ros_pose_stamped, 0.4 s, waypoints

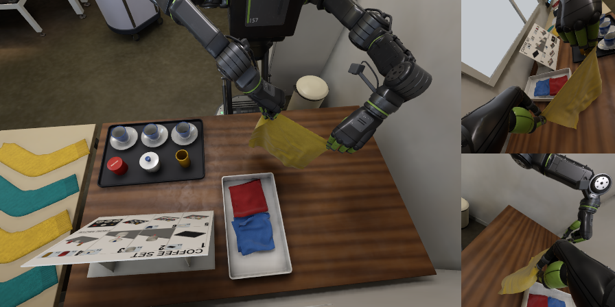R 556 -68 276, 1 1 -100, 18 98 1, 0, tips 5 47 121, 17 47 124, 6 45 63, -10 43 56, -22 41 51. L 678 104 269, -1 0 -100, -57 82 1, 0, tips 18 -42 125, 16 -53 126, 6 -45 63, -10 -43 56, -22 -42 51. Base. Camera 944 -220 802, -44 5 -90, 9 100 1
right_pose: {position: {x: 0.5564, y: -0.0680, z: 0.2765}, orientation: {x: 0.088, y: 0.996, z: 0.005, w: 0.003}}
right_gripper: {position: 0.0000}
right_thumb: {thumb_x: 0.0054, thumb_y: 0.0468, thumb_z: 0.1214}
right_index: {index_x: 0.0174, index_y: 0.0467, index_z: 0.1241}
right_middle: {middle_x: 0.0064, middle_y: 0.0450, middle_z: 0.0626}
right_ring: {ring_x: -0.0100, ring_y: 0.0432, ring_z: 0.0557}
right_little: {little_x: -0.0217, little_y: 0.0415, little_z: 0.0510}
left_pose: {position: {x: 0.6779, y: 0.1037, z: 0.2692}, orientation: {x: 0.299, y: -0.954, z: -0.001, w: 0.006}}
left_gripper: {position: 0.0000}
left_thumb: {thumb_x: 0.0180, thumb_y: -0.0417, thumb_z: 0.1251}
left_index: {index_x: 0.0164, index_y: -0.0528, index_z: 0.1259}
left_middle: {middle_x: 0.0064, middle_y: -0.0450, middle_z: 0.0626}
left_ring: {ring_x: -0.0100, ring_y: -0.0433, ring_z: 0.0557}
left_little: {little_x: -0.0218, little_y: -0.0417, little_z: 0.0510}
base: {forward: 0.0000, left: 0.0000, turn_left: 0.000}

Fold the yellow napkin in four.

right_pose: {position: {x: 0.5543, y: -0.0700, z: 0.2739}, orientation: {x: 0.085, y: 0.996, z: 0.003, w: 0.001}}
right_gripper: {position: 0.0008}
right_thumb: {thumb_x: 0.0167, thumb_y: 0.0574, thumb_z: 0.1173}
right_index: {index_x: 0.0198, index_y: 0.0314, index_z: 0.1166}
right_ring: {ring_x: -0.0101, ring_y: 0.0435, ring_z: 0.0555}
right_little: {little_x: -0.0213, little_y: 0.0415, little_z: 0.0511}
left_pose: {position: {x: 0.6795, y: 0.1085, z: 0.2676}, orientation: {x: 0.302, y: -0.953, z: -0.003, w: 0.006}}
left_gripper: {position: 0.0006}
left_thumb: {thumb_x: 0.0171, thumb_y: -0.0612, thumb_z: 0.1176}
left_index: {index_x: 0.0209, index_y: -0.0308, index_z: 0.1165}
left_middle: {middle_x: 0.0064, middle_y: -0.0447, middle_z: 0.0627}
left_ring: {ring_x: -0.0104, ring_y: -0.0429, ring_z: 0.0557}
left_little: {little_x: -0.0214, little_y: -0.0417, little_z: 0.0510}
base: {forward: 0.0002, left: -0.0002, turn_left: 0.000}
